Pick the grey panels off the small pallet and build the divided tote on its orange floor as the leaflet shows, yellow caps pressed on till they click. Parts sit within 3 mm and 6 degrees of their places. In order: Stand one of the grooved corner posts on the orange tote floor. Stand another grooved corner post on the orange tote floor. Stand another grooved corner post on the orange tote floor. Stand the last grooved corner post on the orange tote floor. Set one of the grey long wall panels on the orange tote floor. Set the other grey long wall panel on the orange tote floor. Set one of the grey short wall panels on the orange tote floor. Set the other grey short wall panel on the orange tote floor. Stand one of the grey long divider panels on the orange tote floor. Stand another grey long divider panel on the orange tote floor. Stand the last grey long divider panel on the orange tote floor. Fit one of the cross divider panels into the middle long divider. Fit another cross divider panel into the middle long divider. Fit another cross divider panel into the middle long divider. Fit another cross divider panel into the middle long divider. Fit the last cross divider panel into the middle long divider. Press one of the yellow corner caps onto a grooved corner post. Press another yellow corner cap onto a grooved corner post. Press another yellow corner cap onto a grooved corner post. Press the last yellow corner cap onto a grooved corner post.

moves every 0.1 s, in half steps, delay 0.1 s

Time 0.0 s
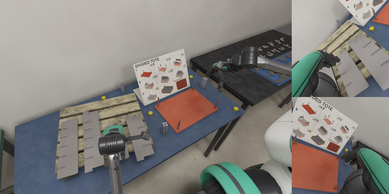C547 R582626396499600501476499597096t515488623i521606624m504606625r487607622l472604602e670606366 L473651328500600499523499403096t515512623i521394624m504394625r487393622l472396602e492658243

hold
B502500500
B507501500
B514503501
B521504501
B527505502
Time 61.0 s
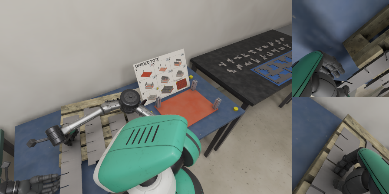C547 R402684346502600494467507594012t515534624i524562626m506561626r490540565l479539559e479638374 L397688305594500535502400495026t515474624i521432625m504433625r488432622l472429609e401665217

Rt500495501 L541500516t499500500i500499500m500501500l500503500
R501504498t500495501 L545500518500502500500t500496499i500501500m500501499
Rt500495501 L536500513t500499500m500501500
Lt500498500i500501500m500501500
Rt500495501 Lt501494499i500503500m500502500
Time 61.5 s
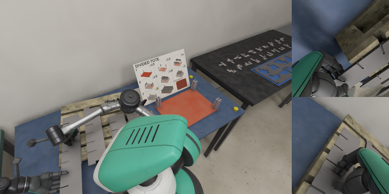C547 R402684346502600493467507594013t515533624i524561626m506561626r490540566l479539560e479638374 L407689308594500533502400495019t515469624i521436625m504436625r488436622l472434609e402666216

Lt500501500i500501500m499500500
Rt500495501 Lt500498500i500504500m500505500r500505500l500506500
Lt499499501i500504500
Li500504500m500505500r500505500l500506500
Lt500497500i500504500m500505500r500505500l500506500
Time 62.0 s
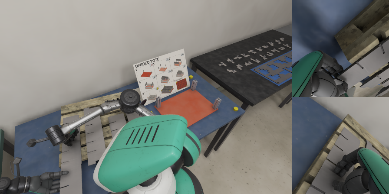C547 R402684346502600493467507594014t515532624i524561626m506561626r490540566l479539560e479638374 L406689308594500533502400495011t515466624i521440625m504441625r488440622l472439609e402666216

Lt500495500i500504500m500505500r500505500l501506500
Li500504500m500505500r500505500l501506500
Lt500496500i500505500m500505500r500505500
Lt500501500i500505500m500503500
Lt500497499i500500499m500501499r500505500l500503500
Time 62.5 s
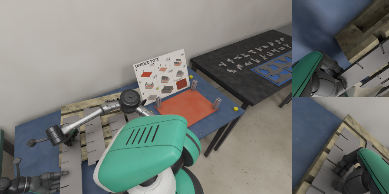C547 R402684346502600493467507594014t515532624i524561626m506561626r490540566l479539560e479638374 L406689308594500533502400495001t515463625i521446626m504448626r487448622l473447610e402666216

L502498501t501492498i500501499m500502499
Lt501488496i499503498m500502498r500502499
Rt500497501 Lt501488496i499504498m500503498r501504498
Lt501488496i500505498m501504498
R499482502t500493501i500503500m500503500 Lr501504498l500502499
R499442506t500493500e509456487 Le499500502
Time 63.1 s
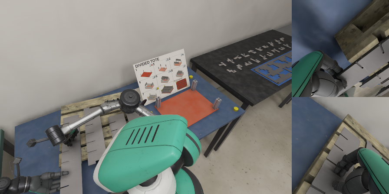C547 R402684346502600493467507594015t515531625i524561626m506561626r490540566l479539560e479638374 L407689308594500533502400495000t515461624i521447625m504448625r487449622l472449610e402666216

R502412513t500501500i500499500m500499500e518438485 L498486499m500504498
R513410514t500505500e526436489 L495460497i499504499l501500500
R536436518t500506500e535452510 L492444502499502502500
R565468522t500503499e554464539 L491440511497502505500
R589494529e573466554 L493448533497506514500i500506497r500501500
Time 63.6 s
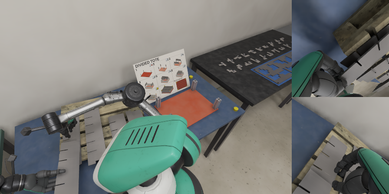C547 R406667350502600494467506594015t515532625i524561626m506561626r490540566l479539560e485625373 L405681308594501533502400495000t516460624i521445625m504448625r488451621l473450609e401664217

R602506531e584470558 L494454556496508523500
R607512530 L496464573493512528500
R605514529501500498500 L496468582493512533500
R605512529 L496472585492514535500
R605512529501500498500 L500472582494514536500e492456596
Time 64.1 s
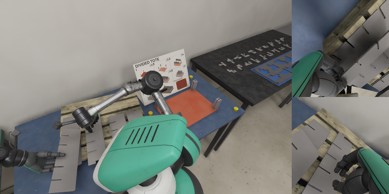C547 R432669357502600494467506594014t515532624i524561626m506561626r490540566l479539560e505620387 L403672324594524523525403499000t516460624i521445625m504448625r487451622l473450609e396659235

R607512530 L501472581496512537500
R607514530 L502474579496512537500
R607512530e599522532 L503476577496512537500
R607512530501500498500e602528527 L505478574498512537500t499490496i499507498r500502499
R583510523e582526518 L504478571500512537500
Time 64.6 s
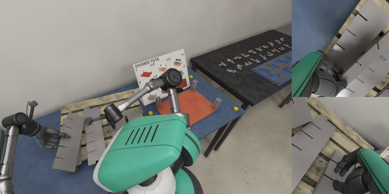C547 R459672365501600495467506594014t515532624i524561626m506561626r490540566l479539560e529625398 L403666344584553511554416499000t516460624i521445625m504448625r487451622l473450609e397648259

R543506510 L506480567500512537500
R511502501 L507484566500512537500
L506486563500514537500
L510486560500514537500
L514488558503512536500
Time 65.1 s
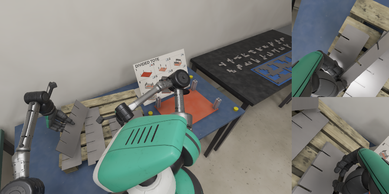C547 R467673367502600495467505594014t515532624i524561626m506561626r490540566l479539560e540628400 L403662361563577501577437492000t515461624i521446625m504448625r487452621l473450609e405638277

L516490554505512537500
L513492551505514537500
R500500500 L514494549505514537500
L516496545506512535500e528482524
L517498544507512536500e526478519
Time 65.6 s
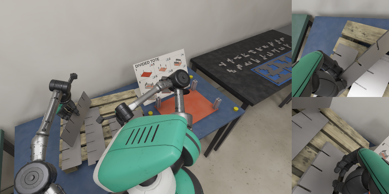C547 R467673367502600495467505594014t515532624i524561626m506561626r490540566l479539560e540628400 L406661374535594497592465481000t515461624i521446625m504448625r487452621l473450609e414632288

L518496542507514536500e524484515
L519498540507514536500e522488514
L520500538508514534500
L515500531508510527500
hold
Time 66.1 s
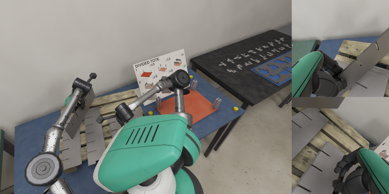C547 R467673367502600495467505594014t515532624i524561626m506561626r490540566l479539560e540629400 L409661385505600501595496468000t515461624i521446625m504449625r487452621l473450609e420628293

L503498502502500505500
L501498498t498489496m500503499
hold
L512492479
L532480442
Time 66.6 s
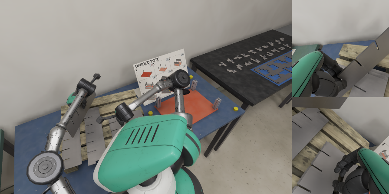C547 R467673367502600495467505594014t515532624i524561626m506561626r490540566l479539560e540629400 L409661386500600502595500468000t515461624i521446625m504448625r487452621l473450609e421628294

L546468413
L552464401e471468429
L544474421
L522486460
hold
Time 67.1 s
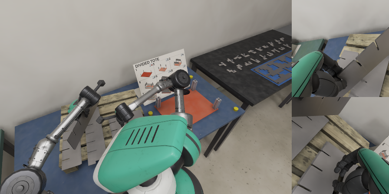C547 R467673367502600495467505594014t515532624i524561626m506561626r490540566l479539560e540629400 L420655367500600503595501467000t515461624i521446625m504449625r487452621l473450609e414622280

hold
hold
B500500498
B500497490
B500493479
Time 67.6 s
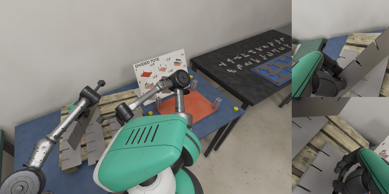C547 R467673367502600495467505594014t515532624i524561626m506561626r490540566l479539560e540629400 L421655367501600502594500467000t515461624i521446625m504449625r487452621l473450609e414622280

B500489467
B500486456
B500482445
L503496499 B499480437
B499478430
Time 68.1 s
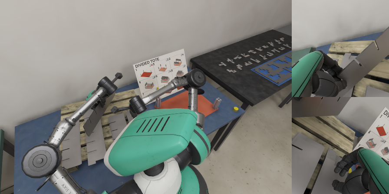C547 R486673379502600495482505598014t515532624i524561626m506561626r490540566l479539560e560629402 L440655387501600502588500453000t515461624i521446625m504449625r487452621l473450609e420622298

B499476424
B499474419
B498473417
B498473417
B498474419
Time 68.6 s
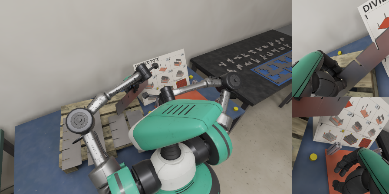C547 R526673395500600494510506599014t515532624i524561626m506561626r490540566l479539560e602629396 L484655414502600501572500431000t515461624i521446625m504449625r487452621l473450609e439622334

B499475422
B499476427
B499478433
B499481441
B500484450
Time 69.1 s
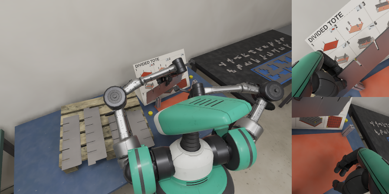C547 R566673398498600495535506593014t515532624i524561626m506561626r490540566l479539560e640629379 L530655428502600501552500414000t515461624i521446625m504449625r487452621l473450609e467622363

B500488461
B500491472
B500495484
hold
hold
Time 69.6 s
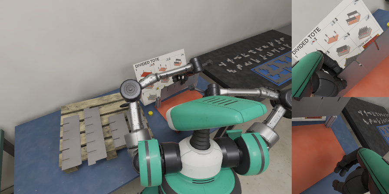C547 R583673396498600495545506589014t515532624i524561626m506561626r490540566l479539560e657629368 L550655430502600501542500409000t515461624i521446625m504449625r487452621l473450609e483622374

hold
hold
hold
hold
hold
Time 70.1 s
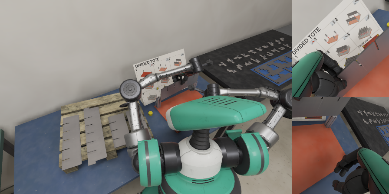C547 R582673396498600495545505589014t515532624i524561626m506561626r490540566l479539560e657629367 L550655430502600501542500409000t515461624i521446625m504449625r487452621l473450609e483622374

L503512531503502499500
L508528564504506500500
L511536584504508500500
L512536582504508500500
L509536567504506500500t498490497r501501500
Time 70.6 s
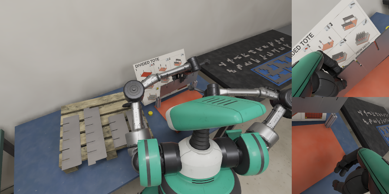C547 R582673397498600495545505589014t515532624i524561626m506561626r490540566l479539560e657629367 L551660443502600503539502408000t515461624i521446625m504449625r487452621l473450609e486626377

L505536549505506498500e514520512
L503536527e503512506
L500536512
L502522501
hold
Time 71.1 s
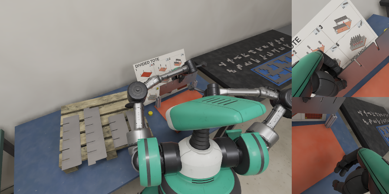C547 R582673397498600495545505589014t515532624i524561626m506561626r490540566l479539560e657628367 L552670452502600505536504407000t515461624i521446625m504448625r488451622l473450609e489631380

hold
hold
hold
hold
L500496500
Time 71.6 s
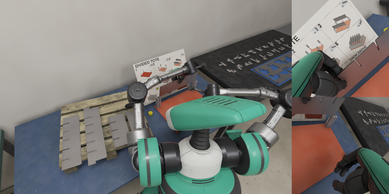C547 R582673396498600495545505589014t515532624i524561626m506561626r490540566l479539560e657629367 L552671452502600505536504407000t515461624i521446625m504448625r488451622l473450609e489631380

hold
L501496498
hold
hold
L500504500499498502500
L500512500498496503500
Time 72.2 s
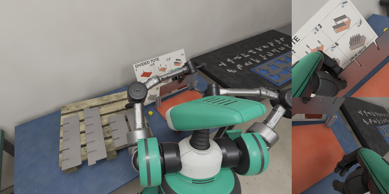C547 R582673396498600495545505589014t515532624i524561626m506561626r490540566l479539560e657629367 L552671452502600505536504407000t515461624i521446625m504448625r488451622l473450609e489631380

L500518500
L500516500
L500510500
hold
hold
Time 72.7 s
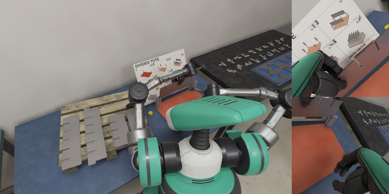C547 R582673397498600495545505589014t515532624i524561626m506561626r490540566l479539560e657629367 L552675453500600504537504407000t515461624i521446625m504448625r488451622l473450609e490633381

L499496497
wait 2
L500506500
L500514500
L500520500
L501518498
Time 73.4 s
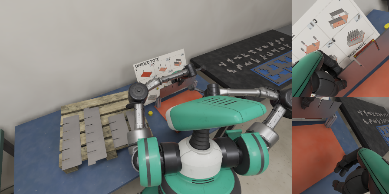C547 R582673396498600495545505589014t515532624i524561626m506561626r490540566l479539560e657629367 L552677452500600504537504407000t515461624i521446625m504448625r488451622l473450609e490634381

L501518498
L501518498
L498518499
L498518499
L498518499
